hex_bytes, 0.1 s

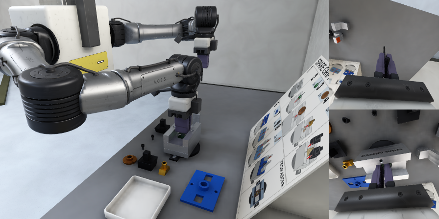R 48 320 599, 0 100 0, 44 0 90, 7. L 147 205 902, 0 100 0, 40 0 92, 5. Base. Camera 390, -1 40 92, 100 2 0

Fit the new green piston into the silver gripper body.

800800816800800800FFF800800800800800800FFF800800800
